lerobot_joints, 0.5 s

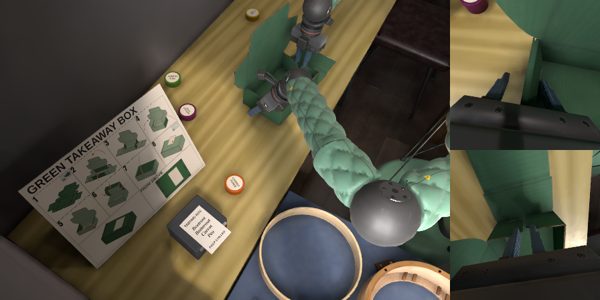R joints 94 30 -90 109 -87 84 6, 698 28 75, 3 11 -99, -96 28 1, 21. L joints 114 52 -124 119 63 -55 58, 777 242 29, 53 -7 -85, -29 -95 -10, 63. Torso joints 468. Camera 575 997 976, 21 -49 -84, -92 -39 0
{"right_j1.pos": 93.7, "right_j2.pos": 30.0, "right_j3.pos": -90.1, "right_j4.pos": 109.3, "right_j5.pos": -87.1, "right_j6.pos": 84.0, "right_j7.pos": 5.8, "right_grip.pos": 19, "left_j1.pos": 114.1, "left_j2.pos": 52.3, "left_j3.pos": -124.1, "left_j4.pos": 119.3, "left_j5.pos": 63.4, "left_j6.pos": -54.7, "left_j7.pos": 58.5, "left_grip.pos": 57, "t1.pos": 468.3}

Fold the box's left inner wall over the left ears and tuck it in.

{"right_j1.pos": 93.3, "right_j2.pos": 29.9, "right_j3.pos": -90.7, "right_j4.pos": 109.3, "right_j5.pos": -87.9, "right_j6.pos": 83.7, "right_j7.pos": 5.9, "right_grip.pos": 20, "left_j1.pos": 114.0, "left_j2.pos": 52.4, "left_j3.pos": -124.0, "left_j4.pos": 119.2, "left_j5.pos": 63.6, "left_j6.pos": -54.7, "left_j7.pos": 58.3, "left_grip.pos": 8, "t1.pos": 467.4}
